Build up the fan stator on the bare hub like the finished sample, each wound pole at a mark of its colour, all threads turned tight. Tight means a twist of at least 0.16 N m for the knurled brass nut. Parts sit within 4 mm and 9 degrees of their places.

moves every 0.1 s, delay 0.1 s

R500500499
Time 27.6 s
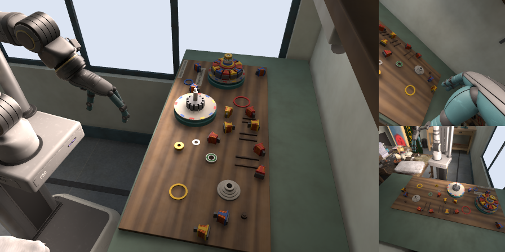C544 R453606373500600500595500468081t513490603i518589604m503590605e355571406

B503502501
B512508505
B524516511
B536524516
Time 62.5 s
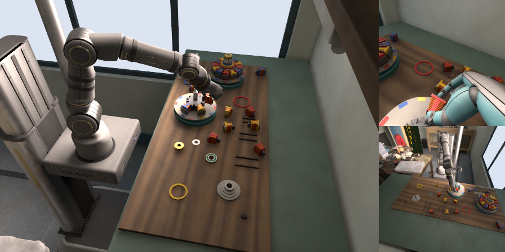C544 R521660458487586550595525481017t514518604i513558605m506537553e427593427

R500506499
R501506499
R500506499
R500507500
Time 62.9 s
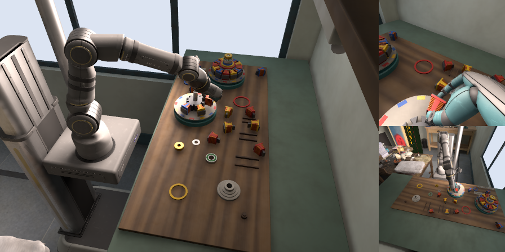C544 R521662457487586550595525481017t514518604i513558605m506537553e427593427

R500507500
R500507500
R500506499
hold
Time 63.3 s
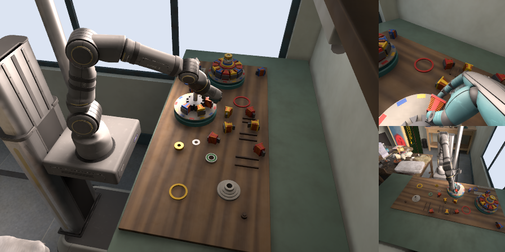C544 R521664458487586550595525481017t514518604i513558605m506537553e428593427

Rt501516496
hold
hold
R500500500t500508498i501492498
Rt501500500i500499500
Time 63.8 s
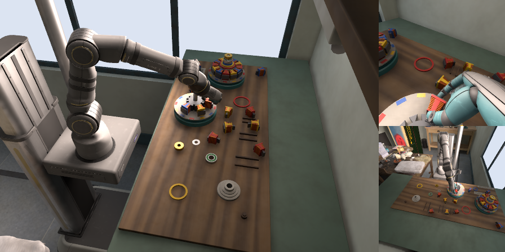C544 R521665458487586550595525481017t514518604i513558605m506537553e428593427

Rt500499500i500501500
R500498499t500498500i500501500
R500486498t500498500i500502500
R501473493499500499500t501500500i500499500
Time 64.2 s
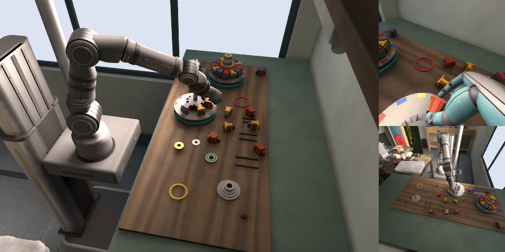C544 R521665458487586550595525481020t513516604i513560606m506537553e428593427

R502466474498501498500t500496500i500506500m500500501
R503467452496503496500t500497500i500505500m500499505
R504479430495504495500t499498500m500500505
R504492419495505494500m500500505
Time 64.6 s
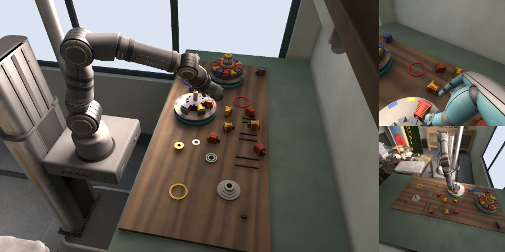C544 R522655449490587548595522479025t514513604i513565606m506537556e425593426

R504503413495505493500m500500505
R504507411494505493500
R504508410494505493500
R503508411494506493500
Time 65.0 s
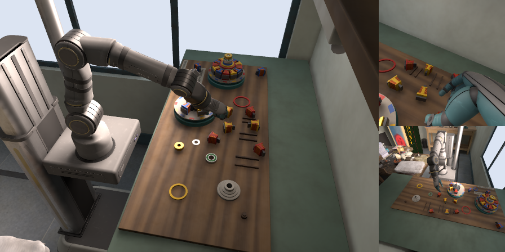C544 R524655422499590543595514473026t513513604i513566606m506537562e424592424

R500509411494506493500
R497509411494506493500
R493509411494506492500
R489509411494506492500
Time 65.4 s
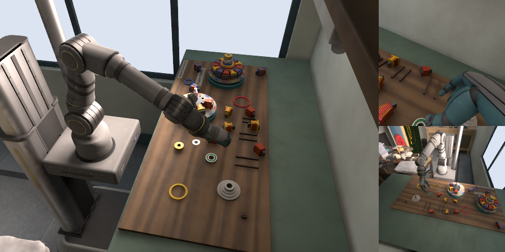C544 R524658394509592537594505467026t513513604i513566606m506537562e428594420

R485509412494506492500
R482509413494506492500
R479509414494506492500
R476509415494506491500
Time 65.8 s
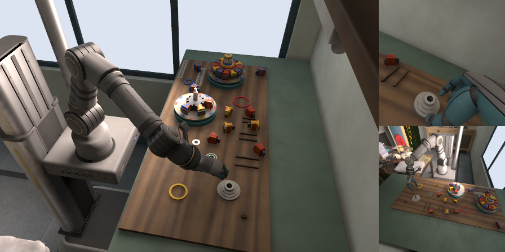C544 R520661366519593531592494461026t513513604i513566606m506537562e432596413

R473509415494506491500
R471510416495506491500
R471510418495506492500
R472509422495506492500
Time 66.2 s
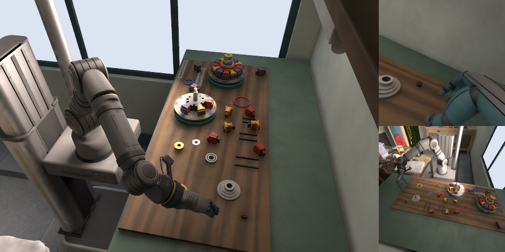C544 R512664339530593524588483456026t513513604i513566606m506537562e436600402

R476507435496505493500
R482506450497504494500
R489504471
R495502486
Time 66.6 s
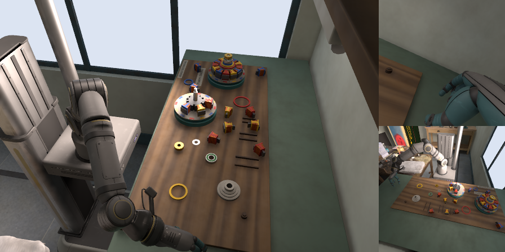C544 R505666318537591518584475452026t513513604i513566606m506537562e437607390

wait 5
R501499500
hold
hold
R501500501
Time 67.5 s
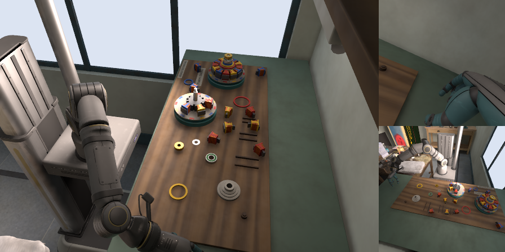C544 R504666316538591518584474451026t513513604i513566606m506537562e437609388

hold
hold
hold
B500502500
B500509500
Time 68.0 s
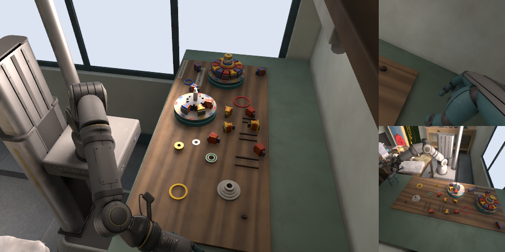C544 R504666316538591518584474451026t513513604i513566606m506537562e437609388

B500518500
B500529500
B500539500
B500548500
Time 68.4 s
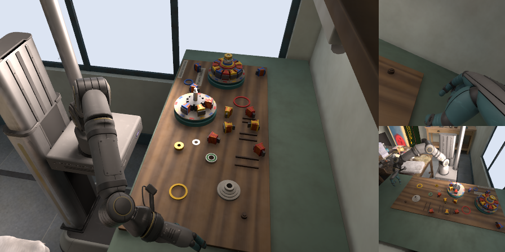C544 R505667324538591518584474451026t513513604i513566606m506537562e438609394

B500556500
B500562500
B500569500
B500574500
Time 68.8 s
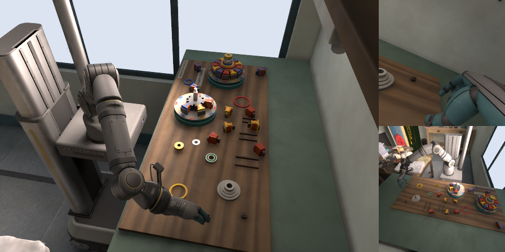C544 R509668342538590519583475451026t513513604i513566606m506537562e442608415

B500577500
B500576500
B500575500
B500573500
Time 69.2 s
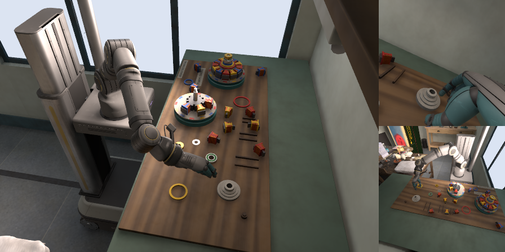C544 R515666376538591517584474452026t513513604i513566606m506537562e447608445

B500570500
B500566500
B500560500
B500554500
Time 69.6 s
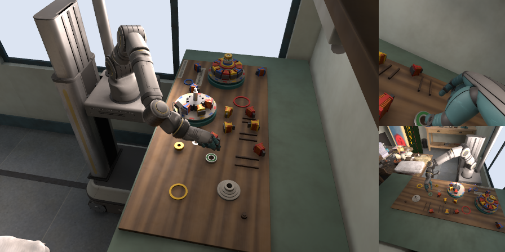C544 R520666403538591518584474451026t513513604i513566606m506537562e452609472

B500546500
B499537500
B500526500
B500516500
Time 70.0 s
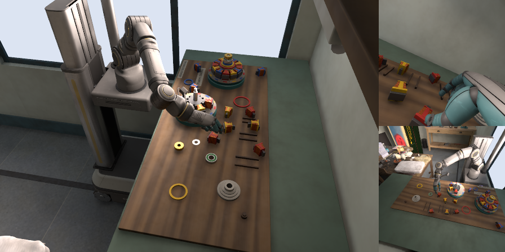C544 R523666420538591517584474452026t513513604i513566606m506537562e456609491

hold
R500502496
R500502496500500500500
hold
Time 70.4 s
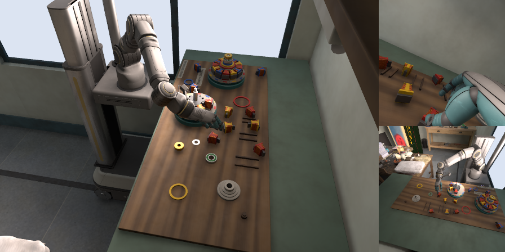C544 R523666422538591518583474451026t513513604i513566606m506537562e456609494

hold
hold
hold
hold
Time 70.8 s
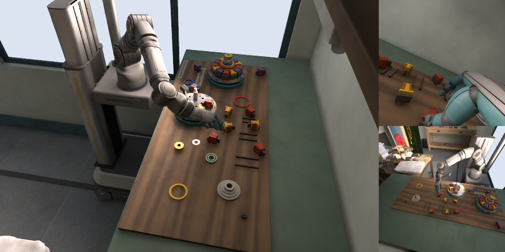C544 R523666422538591517584474452026t513513604i513566606m506537562e456609494

R499511495
R498521493t500503500i500496500
R498529492t500505500i500494500
R499528494i500494500
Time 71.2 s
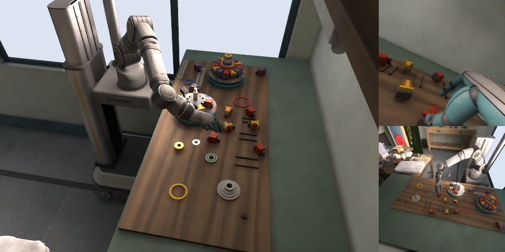C544 R523670421538591517584474452024t513514604i513564606m506537562e457610493

R499520497t500504500i500493500
Rt500504500i500493500
R500505499t500502500i500495499
Rt500508498i501489497m500500499
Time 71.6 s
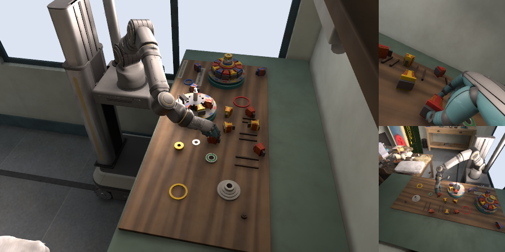C544 R522675421539591517583473452018t513518605i513560606m506537562e457613490

Rt500514497i502483495m500500497
Rt501515496i503482494
Rt501516496i503481494m500500497
R500502499i502482495m500500497
R501491500
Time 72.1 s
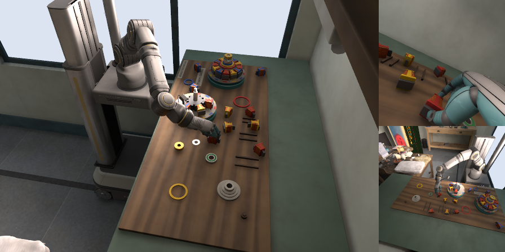C544 R522675420539591517583473452016t514519604i514559605m506537559e457613490

R500477501m500500497
R496457506501498500500
R489444515500496500500
R477448531500492501500m500500498
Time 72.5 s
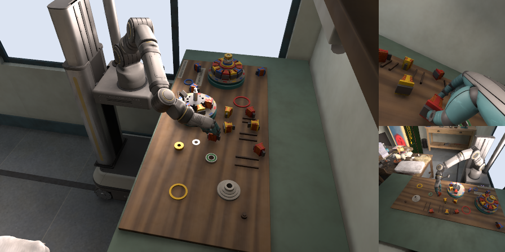C544 R522669421538591517584474452016t513519604i512558605m506537555e456611492

R466461547500488501500
R459476559500485501500
R455486564501484500500t500516496m500501499
R454491566501483500500
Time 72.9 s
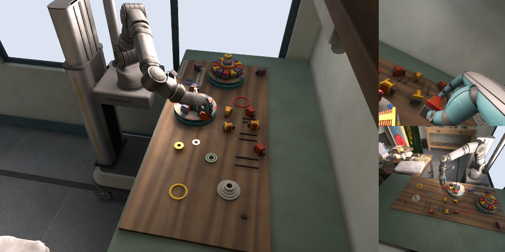C544 R513655433536591521588474461016t513518604i512558605m506537554e449601502

R454495565501483500500
R460501557501485500500
R468509546501488500500
R479517530501492500500
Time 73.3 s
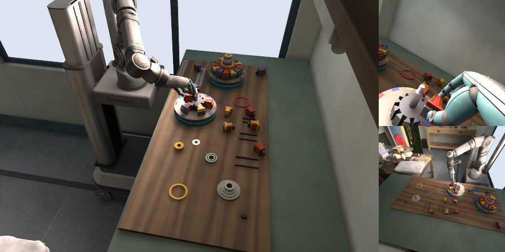C544 R499653454532591526594474476017t513518604i512558605m506538553e439594516

R489521516
R495518506
hold
hold
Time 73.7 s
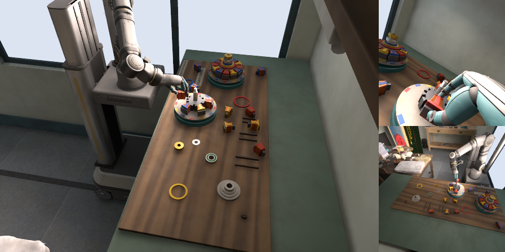C544 R494658462531591529595474483017t513518604i512558605m506538553e437593519

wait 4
R501501498
R501502497
hold
hold
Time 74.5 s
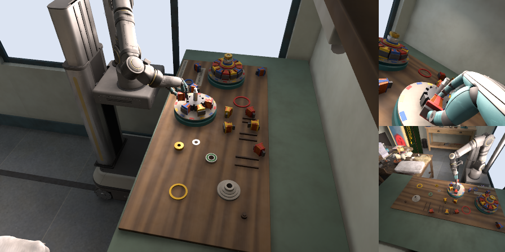C544 R493659462530591529595474483017t513518604i512558605m506538553e437593518

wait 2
R500501499
R501502500501500501500
R501504501
R501506500
R500508500
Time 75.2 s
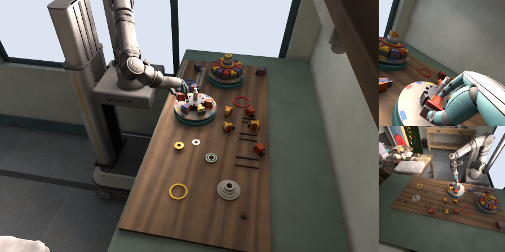C544 R494660462530591530595474483017t513518604i512558605m506538553e437593518

R500509499
R500509499
R500508498
R500508498
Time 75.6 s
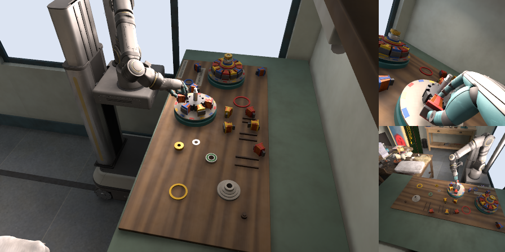C544 R494662462530591530595475482017t513518604i512558605m506538553e438593517

R500508498
R501507499
hold
hold
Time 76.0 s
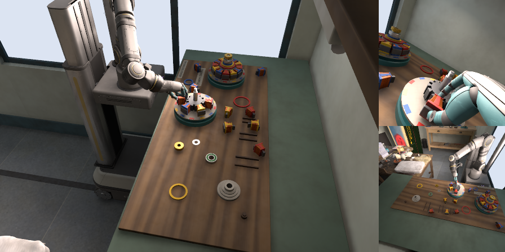C544 R493664462530591530595475483017t513519604i512558605m506538553e438594516

hold
hold
R500501499t500510498i502489497
Rt500502500i500498500
Rt500499500i500501500
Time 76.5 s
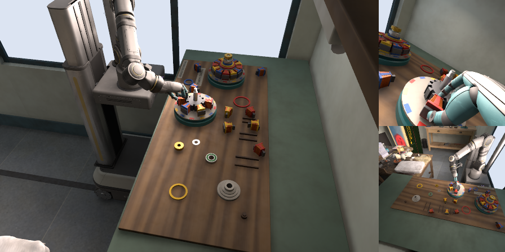C544 R494665462530591530595475483017t512518604i512558605m506538553e438594516

R500499498t500499500i500502500
R500489498t500498500i500502500
R501474498t500501500i500499500
R507455495498500500500t500496500i500504500
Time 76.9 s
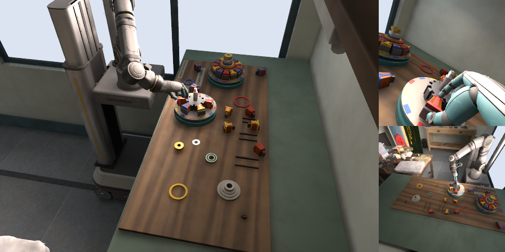C544 R494663462530591530595475483021t512516605i512561606m506538553e438594516

R515445490497499500500i500506500m500499504
R533459480493497500500m500500505
R549483469489496500500m500500505
R562508462486495501500m499500505
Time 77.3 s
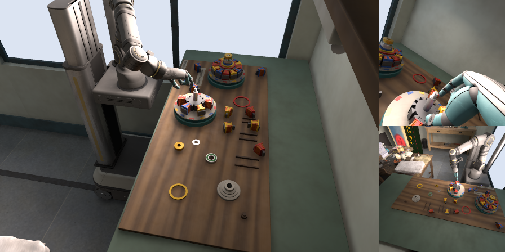C544 R499649459529592526595474485026t512513605i512566606m506537557e437593519

R567521459485494500500t501500500i501500500m499499504
R569527458485494500500m500499503
R568530458485494500500m500500502
R562530461486495500500
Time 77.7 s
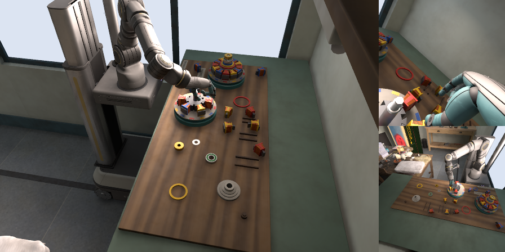C544 R519654446527595514596474496026t513513604i513566606m505536561e448598507

R554530467487496500500
R538529477491497500500
R522528486494499500500
R510520493
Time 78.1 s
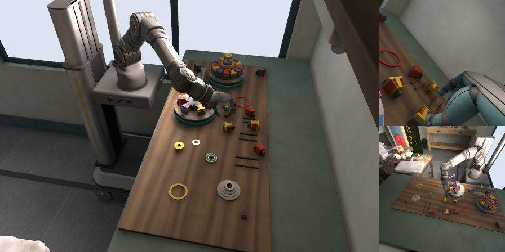C544 R535663436525597503597474504026t513513604i513566606m505537562e459609497

R504512496
R501505498
hold
hold
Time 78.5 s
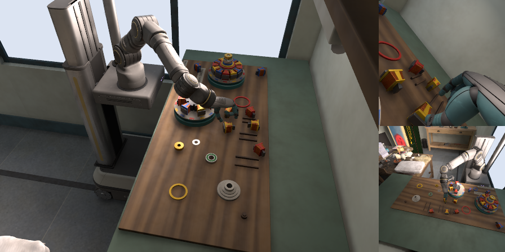C544 R537667435526597501597474504026t513513604i513566606m505537562e461611495

hold
R500510498
R500519498t500503500i500497500
R500526498t500505500i500495500
R500526499t500505500i500494500
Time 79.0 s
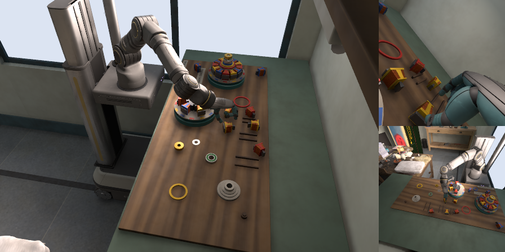C544 R537669435526597501597474504025t513513605i513566606m505537562e461611495

R500519499t500505500i500494500
Rt500504500i500494500
Rt500501500i500499500
Rt500505499i500492498
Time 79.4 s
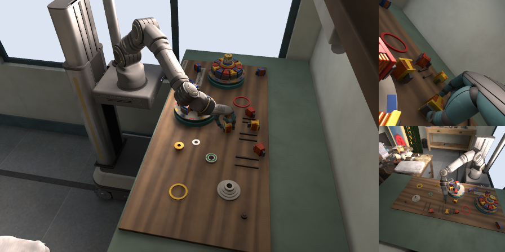C544 R537675435526597501596474504018t513518605i513561606m505537562e461613493

Rt500511497i501486496m500500497
Rt501515496i502481494
hold
R501500499t501515496m500500497
R501488499
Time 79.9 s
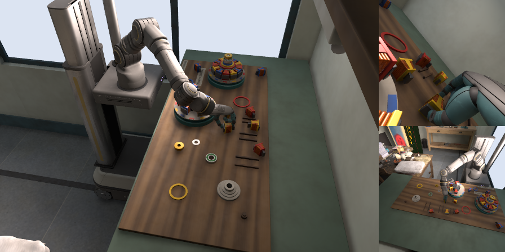C544 R537675435526597501596474504016t513519604i512559605m505537559e461613493

R499471499m500500497
R493448502500499500500
R482435507500497500500t501516496i502483496m500500498
R462442517500492500500
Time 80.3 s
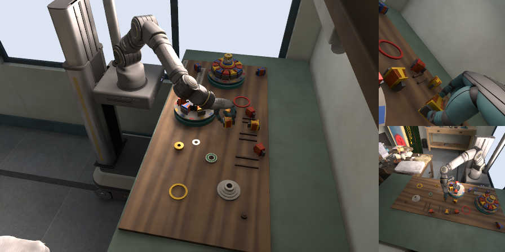C544 R536665435526597501596474504016t513519604i512558605m505537556e460611495

R442460527500488501500m500500498
R427479534500485501500
R421490538501483501500
R422495538501483500500m500501498
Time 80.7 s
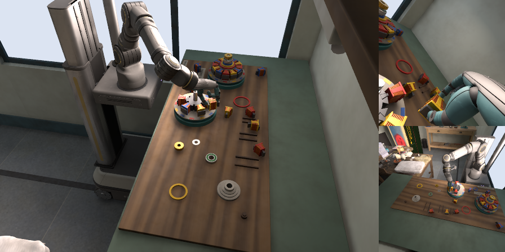C544 R518652444525597503595475516016t513519604i512558605m505537554e451602503

R428499535501484500500
R445508526501488500500
R465515516501492500500
R483516507
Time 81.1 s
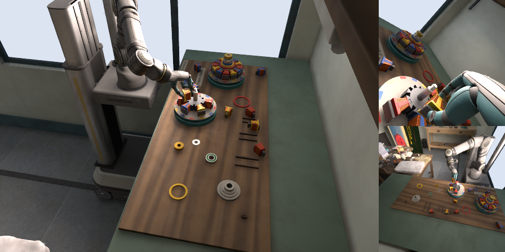C544 R497652455525597507592474530017t513519604i512558605m505538552e441595511

hold
hold
hold
hold
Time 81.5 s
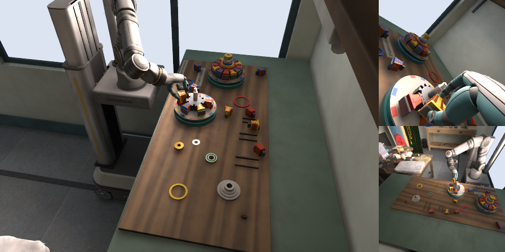C544 R494655456524597509591474533017t513519604i512558605m505538552e440595512

hold
R501501499501499501500
R501502499503498501500
R501504499503498502500
R501505499
R501507499501499501500
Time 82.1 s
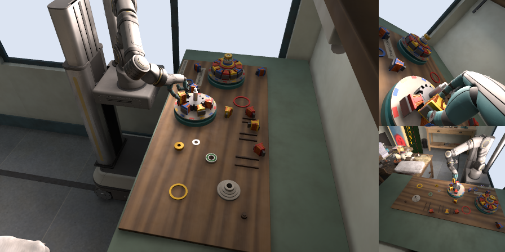C544 R494656456523597511591474534017t513519604i512558605m505538552e441596510

R501507499
R500508499
R500507499
R500507499
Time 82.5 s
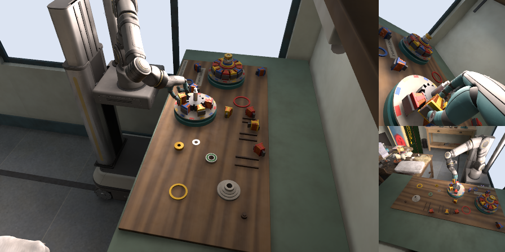C544 R494658456522597512591475534017t513519604i512558605m505538552e442596510

R501507499
R501508499
R501508499
R500508499
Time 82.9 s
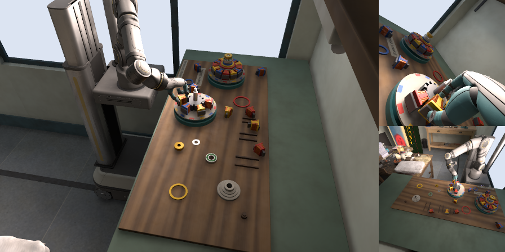C544 R494660456522597512591475534017t513519604i512558605m505538552e442596509

R500507499
R500507499
R500507498
R500508498
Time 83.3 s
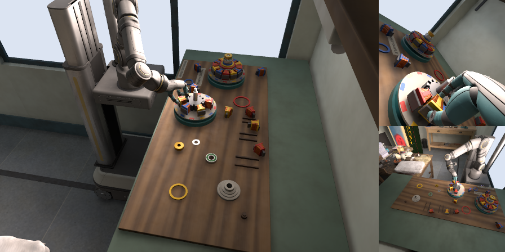C544 R494662456522597512591475534017t513519604i512558605m505538552e442597508

R500508498t500516496i503483495
R501507499
hold
hold
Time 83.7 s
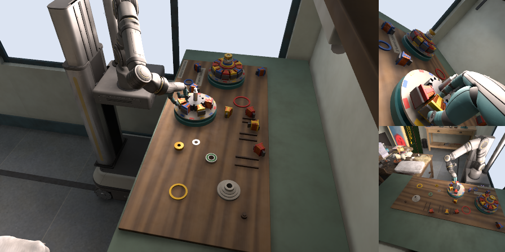C544 R494664456522597512591475534017t512519604i512558606m505538552e443597508

hold
hold
R500501499t500508498i501491498
Rt501500500i500499500
R500502499t500499500i500501500
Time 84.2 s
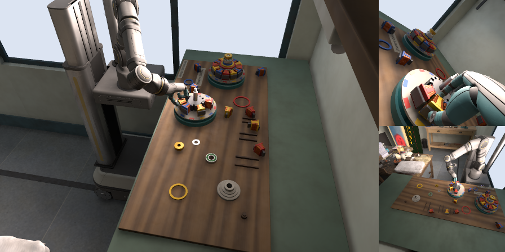C544 R494665456522597512591475534017t511518604i513558606m505538552e443597508

R500499499t500499500i500502500
R500488499t500499500i500502500
R501472500t500501500i500499500
R507453504499500500500t500495500i500506500m500500502
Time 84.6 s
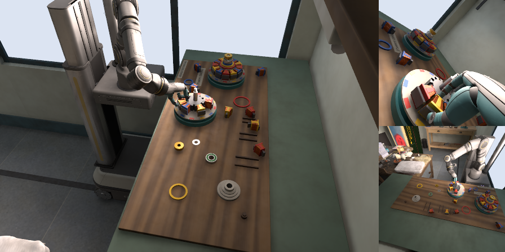C544 R494664456522597512591475534020t512516604i512561606m505538552e443597508

R516442511497500501500t500496500m500499505
R533453525493500502500t501497500i500505500
R550474539490500504500m500500505
R562496550487500505500m500500505
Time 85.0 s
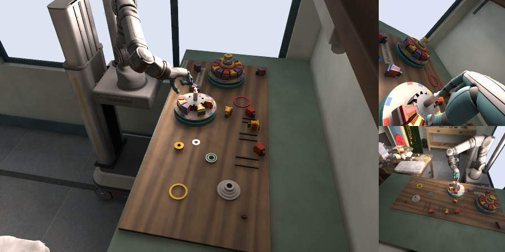C544 R498649459521597509591477535026t512513604i512566606m505537556e440594514

R567509554486499505500m500500505
R568514556486499505500
R568516555486499505500
R568517556486499506500
